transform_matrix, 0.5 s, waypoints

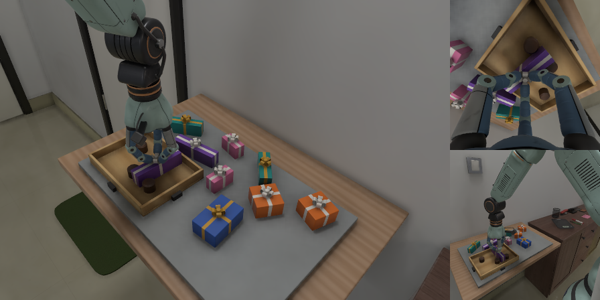R 415 213 70, 2 0 -100, -41 91 -1, 16, tips 0 -16 145, 14 8 145, -14 8 145. Base. Camera 222 -293 528, 46 61 -64, 81 -58 2
matrix: -0.912 -0.409 0.015 0.415 -0.409 0.912 0.000 0.213 -0.014 -0.006 -1.000 0.070; gripper: 0.016; thumb: 0.000 -0.016 0.145; index: 0.014 0.008 0.145; middle: -0.014 0.008 0.145
base: 0.000 0.000 0.000

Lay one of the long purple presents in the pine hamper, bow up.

matrix: -0.912 -0.409 0.016 0.415 -0.410 0.912 0.000 0.213 -0.015 -0.006 -1.000 0.069; gripper: 0.036; thumb: 0.000 -0.026 0.146; index: 0.023 0.013 0.146; middle: -0.023 0.014 0.146
